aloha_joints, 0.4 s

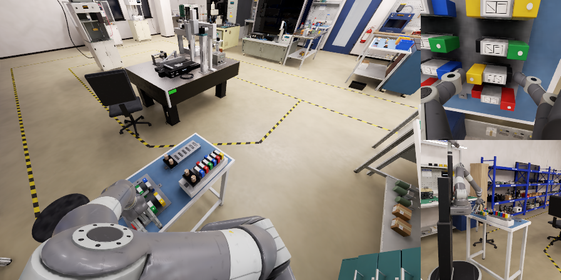R joints -102 42 -46 116 38 39 157, 303 460 48, 12 10 -99, -78 -61 -16, 80, tips 0 -53 176, 30 125 157, 0 50 178, -30 125 157. Torso joints 795. Base. Camera 20 146 809, 69 -10 -72, -14 -99 0
[-1.778, 0.728, -0.799, 2.021, 0.672, 0.674, 2.738, 0.52, 0.000, -0.053, 0.176, 0.030, 0.125, 0.157, 0.000, 0.050, 0.178, -0.030, 0.125, 0.157, 0.795, 0.000, 0.000, 0.000]

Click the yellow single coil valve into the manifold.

[-1.780, 0.728, -0.800, 2.020, 0.670, 0.676, 2.739, 0.37, 0.000, -0.017, 0.168, 0.030, 0.118, 0.163, 0.000, -0.002, 0.162, -0.030, 0.118, 0.163, 0.795, 0.000, 0.000, 0.000]
